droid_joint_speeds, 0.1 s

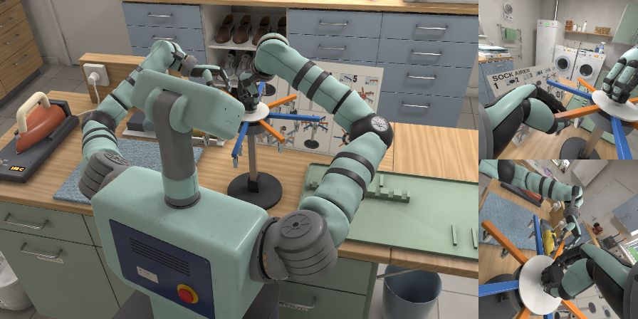R joints 99 30 -51 90 112 -94 50, 454 89 1209, 0 0 -100, 50 87 0, 30, tips 12 18 104, 21 60 105, 5 61 105. L joints 56 61 -21 84 145 -89 45, 518 211 1174, -39 -71 -59, -88 48 1, 8, tips 13 -28 105, 18 -49 106, 3 -49 105. Torso joints 282. Base. Camera -454 -434 1879, 65 41 -64, 48 -87 -7

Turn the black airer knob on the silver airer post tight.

[0.06, 0.00, -0.10, 0.10, -0.17, -0.08, 0.57, 0.81, 0.000, 0.000, 0.000, 0.000, 0.000, 0.000, 0.000, 0.000, 0.000, -0.02, -0.02, 0.00, -0.01, -0.01, 0.00, -0.02, 1.00, -0.007, 0.018, 0.002, 0.000, 0.000, 0.000, 0.000, 0.000, 0.000, 0.008, 0.000, 0.000, 0.00]
